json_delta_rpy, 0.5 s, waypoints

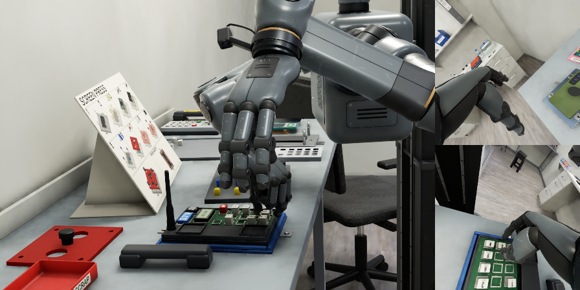R 253 172 46, 11 -17 -98, -82 54 -18, 10, tips 16 27 124, 25 65 125, 6 43 74, -13 41 66. L 283 597 248, -2 2 -100, -39 -92 -1, 96, tips 17 13 122, 29 -106 123, 6 -107 125, -18 -107 121. Base. Camera 297 1381 460, 4 -97 -23, -100 -2 -6

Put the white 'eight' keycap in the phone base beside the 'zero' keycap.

{"right": {"position": {"x": 14.7, "y": -32.0, "z": 74.5}, "rotation": {"roll": 0.2, "pitch": 0.2, "yaw": -2.3}, "thumb": {"thumb_x": 1.0, "thumb_y": 0.0, "thumb_z": 0.0}, "index": {"index_x": -0.5, "index_y": 0.2, "index_z": 0.0}, "middle": {"middle_x": 0.0, "middle_y": 0.0, "middle_z": 0.1}, "ring": {"ring_x": -0.1, "ring_y": 0.1, "ring_z": 0.0}}, "left": {"position": {"x": -0.1, "y": -0.2, "z": 0.1}, "thumb": {"thumb_x": -0.1, "thumb_y": 0.0, "thumb_z": 0.0}}}
